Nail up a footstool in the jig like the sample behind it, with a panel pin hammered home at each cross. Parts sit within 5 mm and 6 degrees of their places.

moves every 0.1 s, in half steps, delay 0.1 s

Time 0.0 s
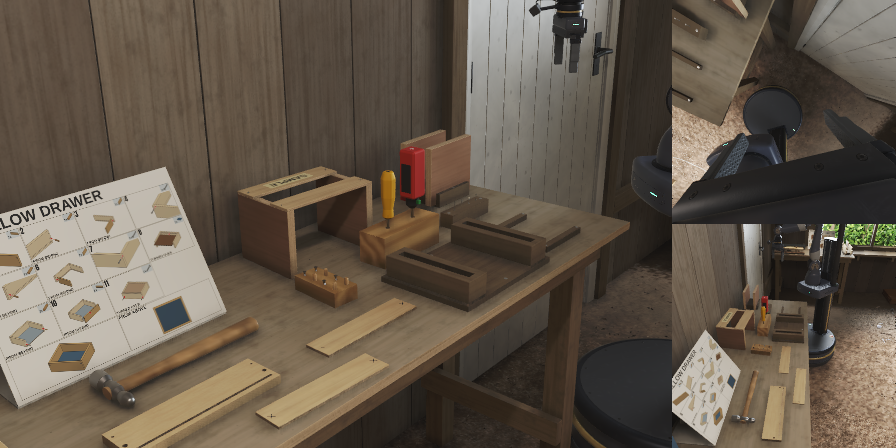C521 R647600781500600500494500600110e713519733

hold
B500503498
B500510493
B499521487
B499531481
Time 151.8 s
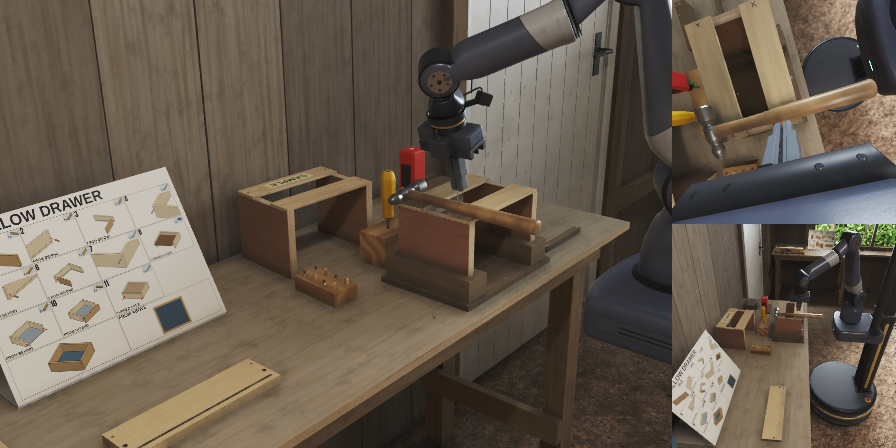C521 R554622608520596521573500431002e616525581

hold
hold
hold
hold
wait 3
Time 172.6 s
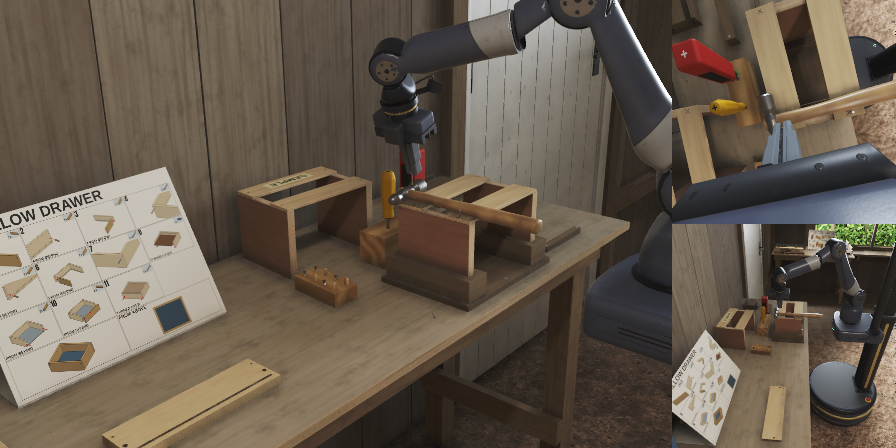C521 R535621629520596521574500432002e599535591

R504522502
R504506502500500500500
hold
hold
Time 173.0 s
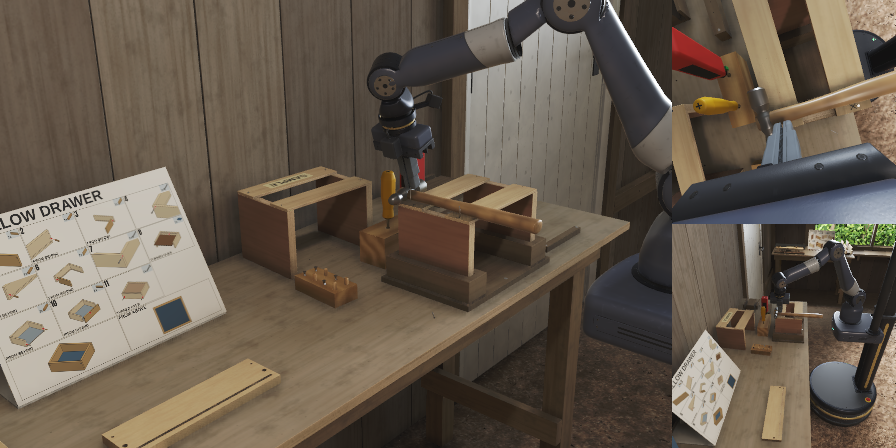C521 R534626628520596521573499431002e597536592

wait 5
R504500502
hold
hold
R504498500
hold
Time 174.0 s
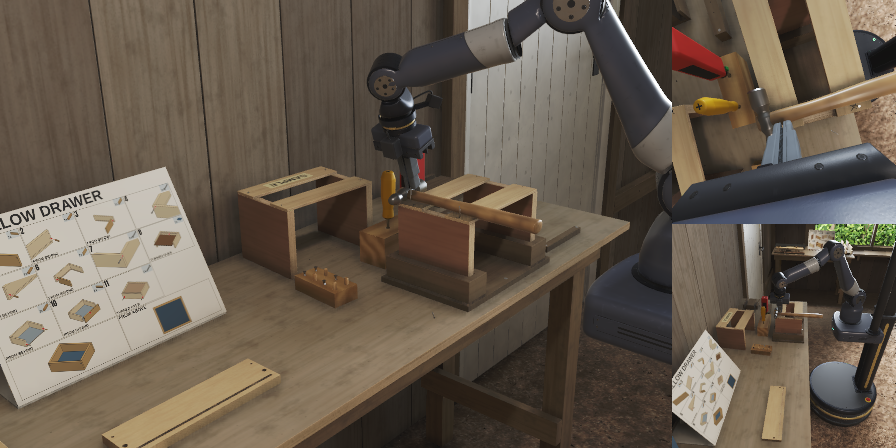C521 R535626628520596521573499431002e597536592

hold
R505504503502502505500
R509508504502502510500
R511508505
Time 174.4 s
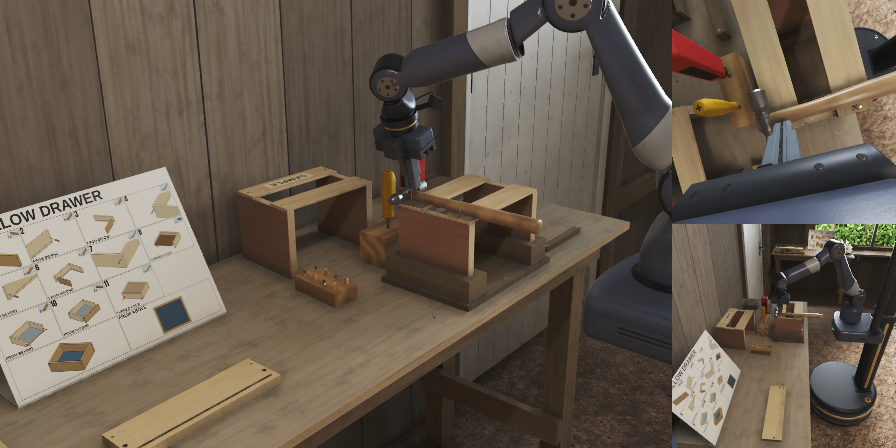C521 R535627628518596521572502431002e598536592

R508506506500500504500
hold
hold
hold
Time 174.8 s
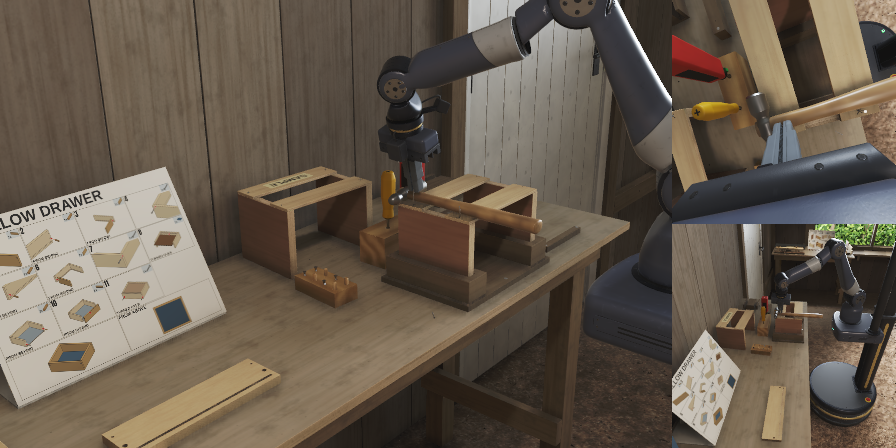C521 R536628629516596522572504431002e600534592

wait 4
R504500502
R505500503
hold
R504498502
hold
hold
hold
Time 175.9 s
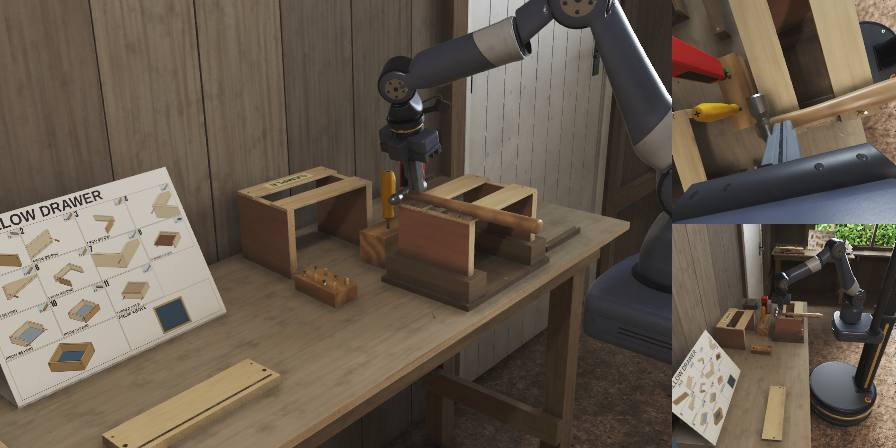C521 R536628630515596521572504431002e600534592

hold
R504498502
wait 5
R505500503496500503500
R505500503493500506500
R505500503
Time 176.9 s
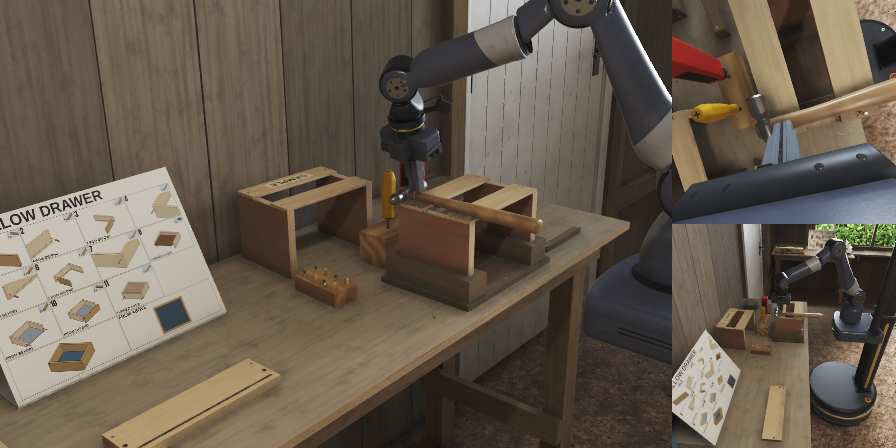C521 R537628630514597520572504431002e600534592

R504498502
hold
hold
hold
R502498501507500494500
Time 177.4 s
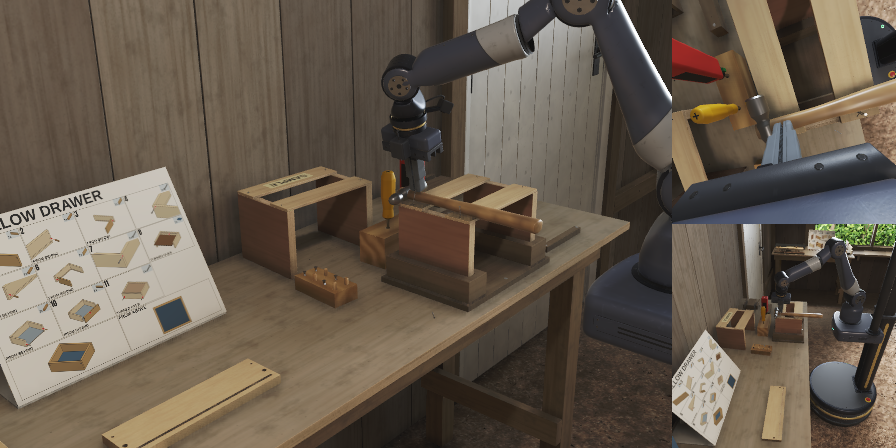C521 R537628630513597518572503431002e601534593

R502498501512500488500
R501500498509500491500
R503504499
hold
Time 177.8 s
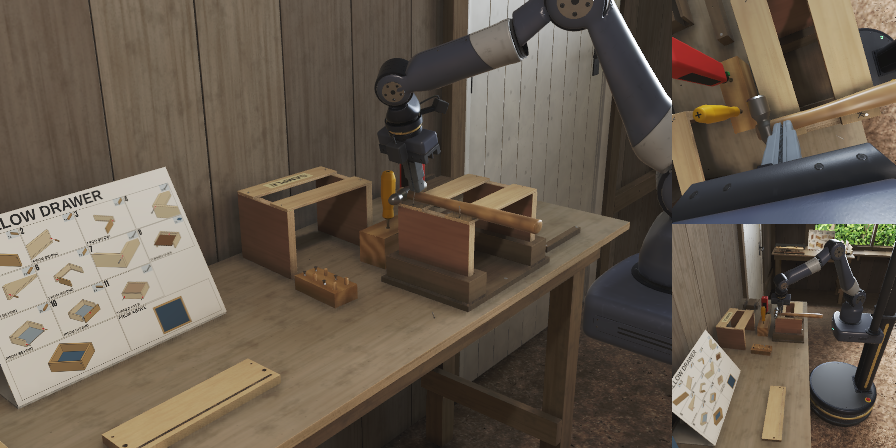C521 R537629630519595524572503431002e598535592

hold
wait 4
R503502499
hold
R502500501
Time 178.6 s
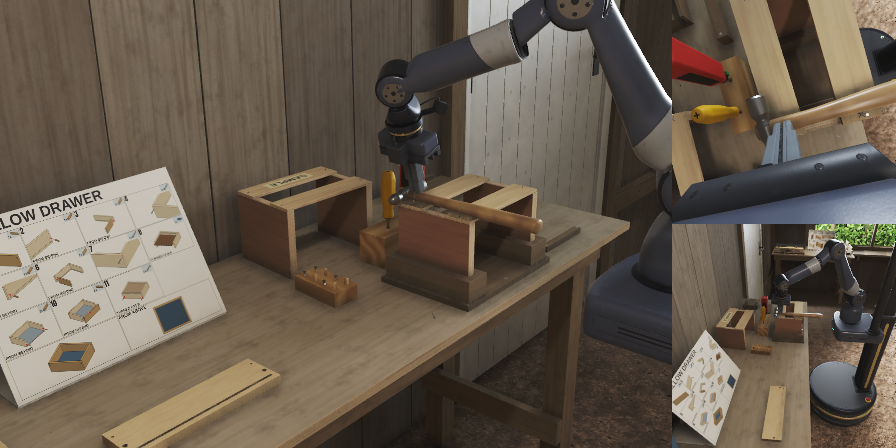C521 R537629630519595524572503431002e598535592

hold
hold
hold
hold
R502500501
hold
hold
hold
R503502499
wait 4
R504502502500500500510
R504502502500500500507
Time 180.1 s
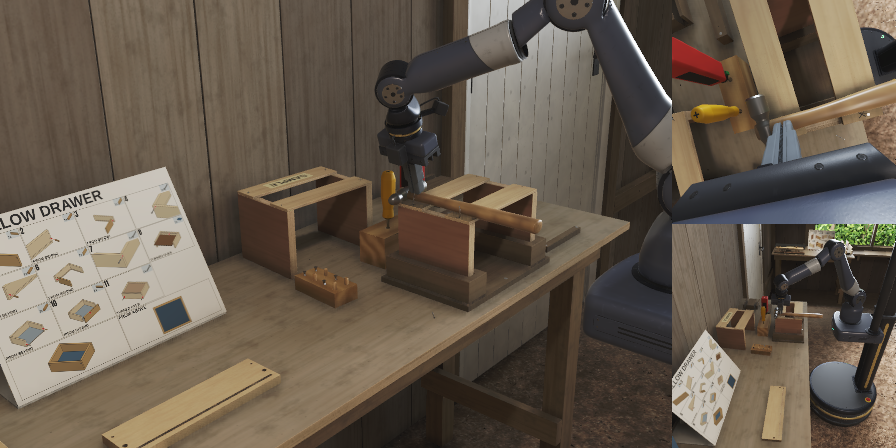C521 R537629630518595524572503431002e598535592

hold
R503500499
hold
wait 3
R502492501
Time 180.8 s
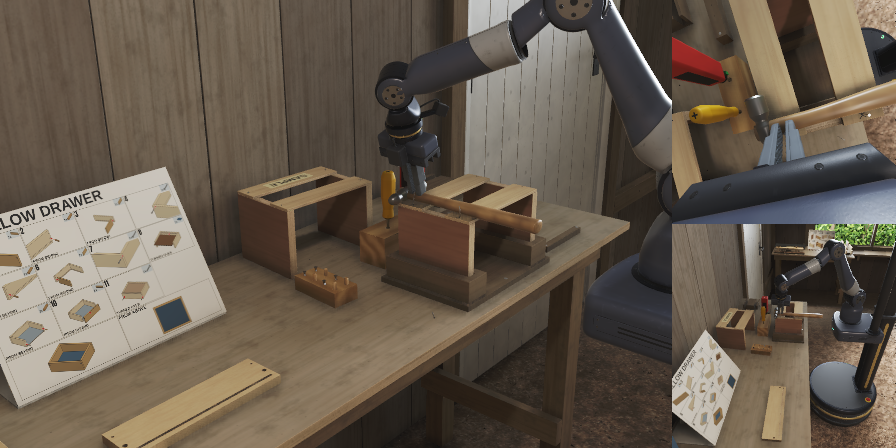C521 R537630630519595524572503431008e598535592

R502488501
R503486499
R503486499499500502492
R502490501492500507500
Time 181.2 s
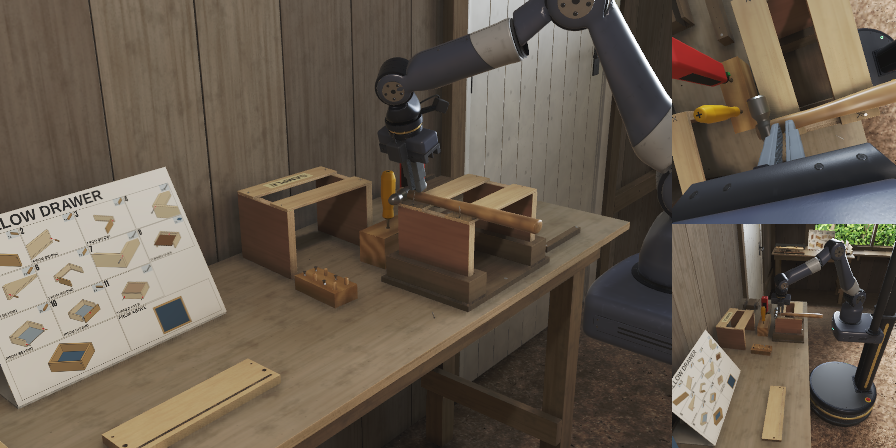C521 R537628630518595524572503431008e599535592

R502496501482498514500
R504498502477498516500
R504498500479500517500
R503500499479500517500
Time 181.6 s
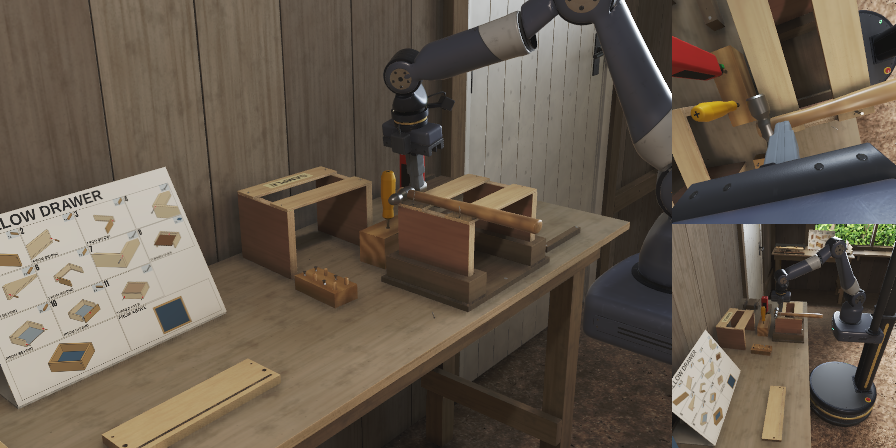C521 R537627630509599511573501431000e602533593

R503498499480498515500
R502498501487500509500
R502498501496500505500
hold
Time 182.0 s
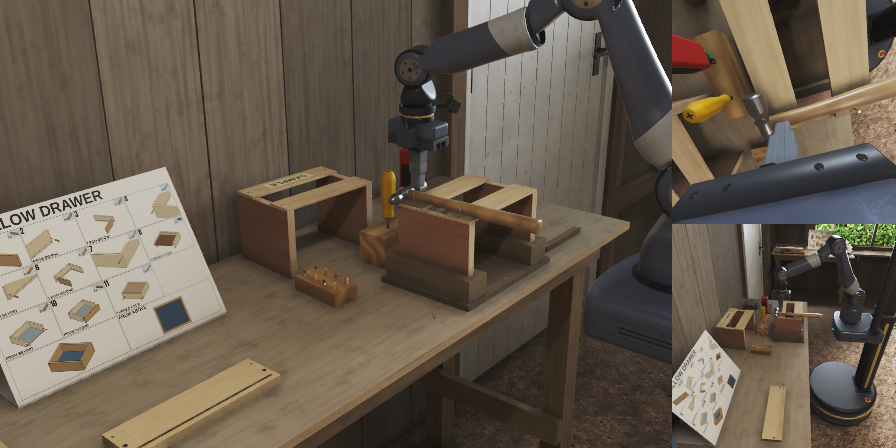C521 R537627630500600500573500431000e606532596

hold
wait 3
R494504490
R484506482
R489506486
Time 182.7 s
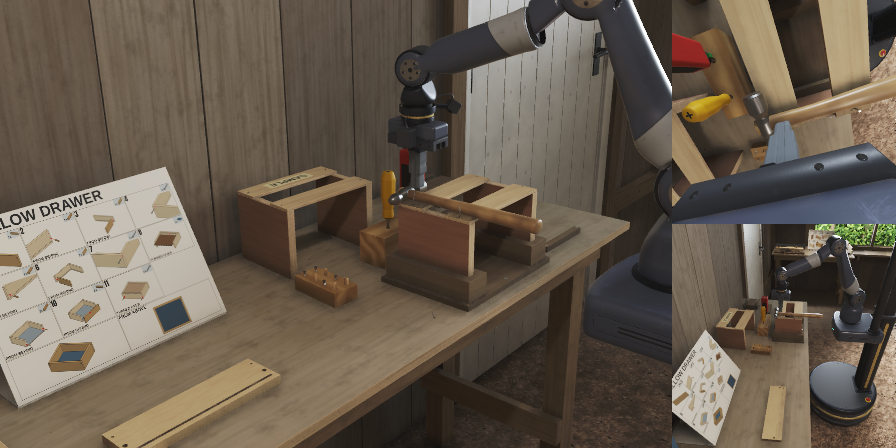C521 R536627629500600500573500432000e605532596

R497506496
hold
hold
R503498499
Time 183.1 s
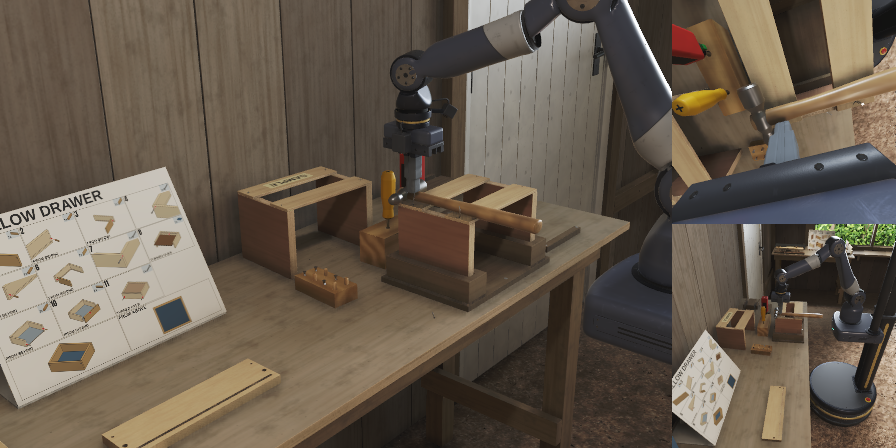C521 R534629627500600500573500431000e604533596

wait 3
R502500501
R504502502
R504504502
hold
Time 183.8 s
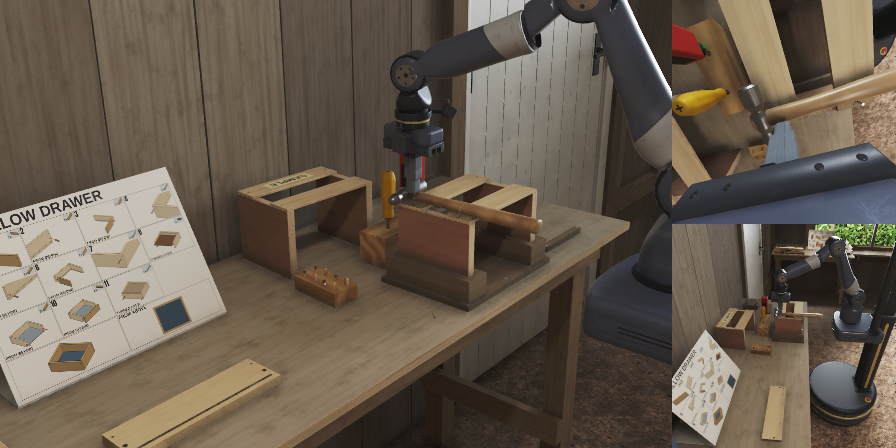C521 R534629628500600500573500432000e604533596

hold
hold
hold
R499502497
R498502495
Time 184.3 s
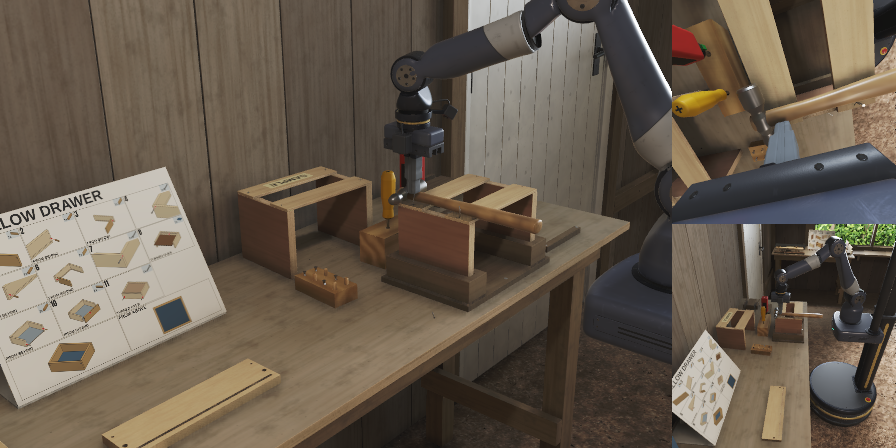C521 R534629628500600500573500431000e604533596

R498502495
R498502495
R498504495
R498504495
